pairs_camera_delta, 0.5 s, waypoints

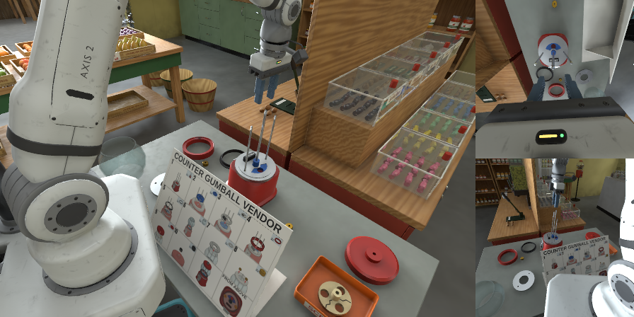R 75 -174 721, -10 73 68, -73 41 -54, 40. Base. Camera 722, 2 -78 -63

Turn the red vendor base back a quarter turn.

position x=+17 y=+9 z=+2 rotation rx=+0.6 ry=+1.5 rz=+2.2 | base forward=+0 left=+0 turn_left=+0.0
